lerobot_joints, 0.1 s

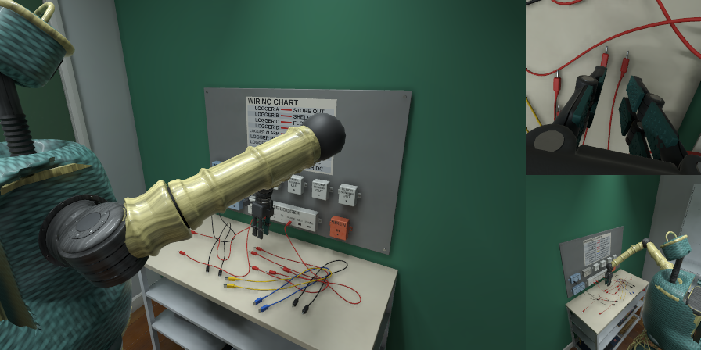R joints 113 32 45 103 -72 -50 -29, 741 -125 115, 1 12 -99, 100 -8 0, 29. Torso joints 709. Camera -180 -747 766, 79 52 -34, 54 -84 -2
{"j1.pos": 112.5, "j2.pos": 32.1, "j3.pos": 45.4, "j4.pos": 102.9, "j5.pos": -72.0, "j6.pos": -49.7, "j7.pos": -29.1, "grip.pos": 26, "t1.pos": 709.2}

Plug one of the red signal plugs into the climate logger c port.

{"j1.pos": 109.1, "j2.pos": 31.0, "j3.pos": 46.1, "j4.pos": 99.3, "j5.pos": -72.2, "j6.pos": -49.3, "j7.pos": -34.7, "grip.pos": 26, "t1.pos": 708.4}
